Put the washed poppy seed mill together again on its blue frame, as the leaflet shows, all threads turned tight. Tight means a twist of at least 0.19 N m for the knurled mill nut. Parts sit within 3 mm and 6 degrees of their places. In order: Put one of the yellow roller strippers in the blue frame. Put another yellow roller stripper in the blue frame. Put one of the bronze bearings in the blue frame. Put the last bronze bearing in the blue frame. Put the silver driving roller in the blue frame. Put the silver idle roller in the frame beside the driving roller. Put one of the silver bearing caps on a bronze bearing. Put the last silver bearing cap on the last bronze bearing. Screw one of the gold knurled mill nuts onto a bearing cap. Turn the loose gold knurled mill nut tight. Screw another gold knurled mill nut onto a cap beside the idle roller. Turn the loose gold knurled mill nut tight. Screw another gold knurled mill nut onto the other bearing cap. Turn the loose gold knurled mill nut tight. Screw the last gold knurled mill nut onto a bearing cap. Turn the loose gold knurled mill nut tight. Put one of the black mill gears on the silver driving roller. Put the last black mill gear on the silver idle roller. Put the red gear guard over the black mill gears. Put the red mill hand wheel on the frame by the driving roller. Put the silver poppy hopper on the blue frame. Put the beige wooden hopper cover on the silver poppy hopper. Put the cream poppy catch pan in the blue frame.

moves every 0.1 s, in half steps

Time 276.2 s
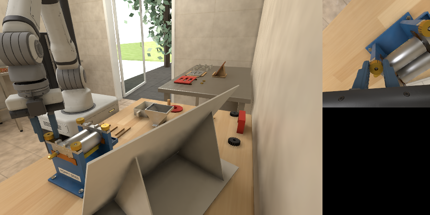C523 R418560352500600499587500549028e398446424

hold
hold
R499500498500474500500
R500500500500426500500
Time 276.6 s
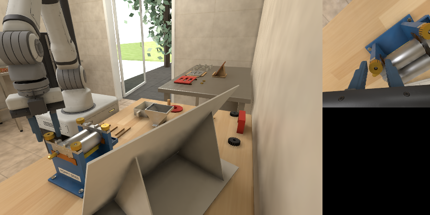C523 R418560352500600499581500559032e397446424

R500500500500388500500
R500500500500374500500
R500500500500372500500
R500500500500370500500
